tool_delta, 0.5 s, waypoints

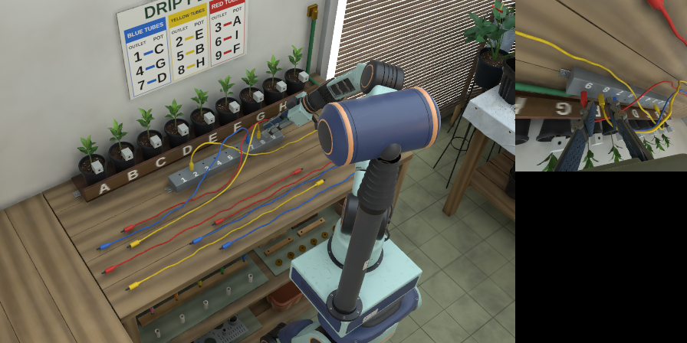R 91 1401 1496, -67 73 13, -18 0 -98, 26. Base. Camera 1486, 3 73 68, 100 -4 0

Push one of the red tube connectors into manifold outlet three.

R505512458500533479500 B500500500
